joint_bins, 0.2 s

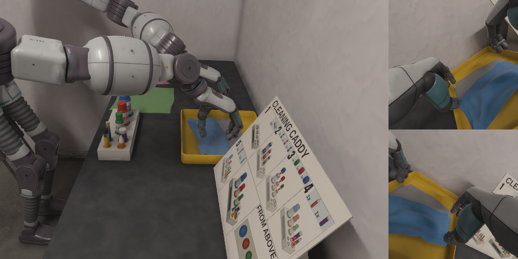R joints 79 52 -77 80 50 -46 41, 853 -374 94, 5 1 -100, 100 -2 5, 60, tips 21 11 154, 30 92 155, 6 91 155. L joints 78 9 -80 74 16 -64 70, 850 -164 94, 22 -2 -98, -97 9 -22, 46, tips 21 -25 153, 30 -91 154, 6 -91 154. Torso joints 528. Base. Camera 716 -1167 611, 6 84 -54, 100 -4 6

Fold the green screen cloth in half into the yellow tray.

129 136 126 144 115 130 144 109 128 134 128 128 128 128 128 128 128 130 128 131 133 132 117 130 99 128 128 128 128 128 128 128 128 128 128 128 128 128
